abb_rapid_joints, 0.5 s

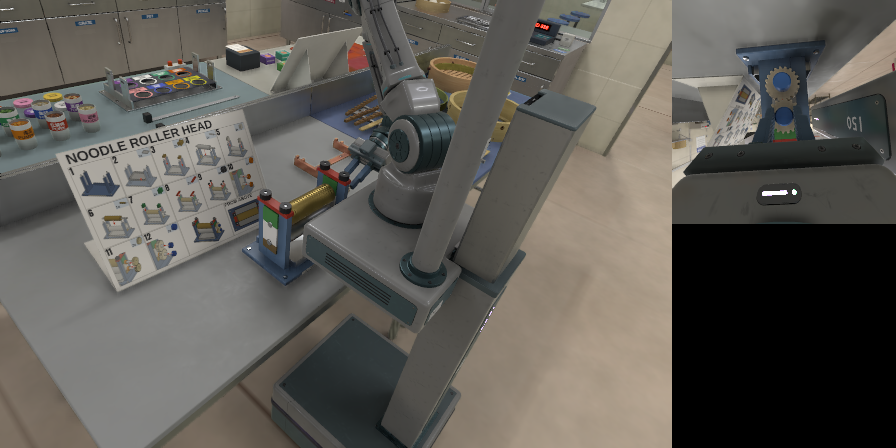R joints 23 51 -31 138 -126 -76 -20, 256 -55 125, 1 87 -50, -100 1 0, 26. Torso joints 595. Base. Camera -248 714 717, 44 -64 -63, -76 -64 12
MoveAbsJ [22.7,50.9,-30.9,138.1,-125.9,-75.6,-20.1], vmax, fine, tool0;
g_MoveTo 25.9;
Set_torso [594.7];
Set_base [0.0,0.0,0.0];

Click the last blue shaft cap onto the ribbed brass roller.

MoveAbsJ [20.5,50.3,-30.4,140.7,-123.3,-74.4,-20.8], vmax, fine, tool0;
g_MoveTo 0.0;
Set_base [-0.1,0.0,-0.1];
